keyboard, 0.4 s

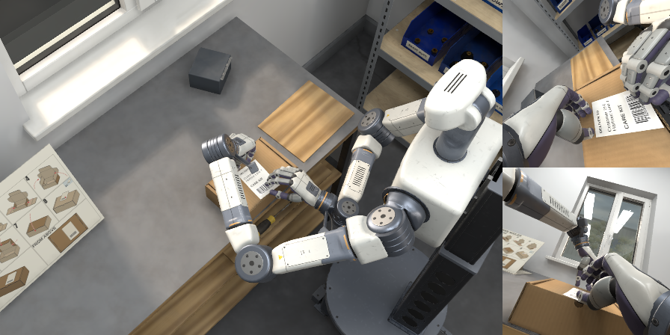R 82 1630 860, -86 44 26, -33 -86 38, 21, tips 15 28 124, 21 65 125, 4 65 125, -12 66 122, -27 67 109. L 1 1643 950, -1 100 -2, -56 -2 -83, 26, tips 8 -22 125, 21 -62 125, 3 -64 126, -13 -63 122, -28 -64 109. Base. Camera 2538, 1 87 49, 100 -1 0

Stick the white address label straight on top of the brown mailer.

R> x1 L> d29 f4 w15 k1 e4 j7 x10 thumb 4 -7 -1 middle 1 2 -1
